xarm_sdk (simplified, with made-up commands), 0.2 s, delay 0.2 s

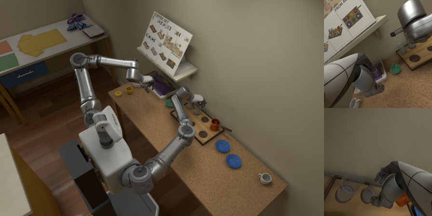R 802 95 85, 10 -4 -99, 91 -40 11, 45, tips 13 18 134, 27 79 135, 7 81 135, -12 46 60. L 552 346 214, 8 1 -100, -99 -9 -8, 13, tips 15 -30 134, 16 -72 136, 7 -47 80, -11 -44 72. Base. Camera -116 -690 1360, 40 54 -74, 79 -61 -1
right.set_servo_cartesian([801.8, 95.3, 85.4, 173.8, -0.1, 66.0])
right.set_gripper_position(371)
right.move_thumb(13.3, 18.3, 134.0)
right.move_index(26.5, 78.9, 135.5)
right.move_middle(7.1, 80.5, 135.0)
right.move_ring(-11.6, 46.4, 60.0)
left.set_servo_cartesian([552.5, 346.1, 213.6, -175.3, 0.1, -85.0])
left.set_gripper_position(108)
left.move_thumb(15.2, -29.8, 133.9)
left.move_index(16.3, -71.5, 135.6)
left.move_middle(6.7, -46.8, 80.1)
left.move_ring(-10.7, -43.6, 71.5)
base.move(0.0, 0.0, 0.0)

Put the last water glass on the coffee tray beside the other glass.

right.set_servo_cartesian([803.0, 96.6, 81.8, 173.8, -0.1, 66.1])
right.set_gripper_position(250)
right.move_thumb(10.3, 34.2, 130.9)
right.move_index(25.7, 72.0, 134.4)
right.move_middle(7.2, 73.4, 133.1)
left.set_servo_cartesian([552.4, 346.0, 213.6, -175.3, 0.1, -85.0])
left.set_gripper_position(107)
left.move_thumb(15.0, -29.4, 134.0)
left.move_index(16.5, -71.0, 134.9)
left.move_middle(6.6, -46.9, 80.3)
left.move_ring(-10.7, -42.9, 71.5)
base.move(0.1, -0.2, 0.0)
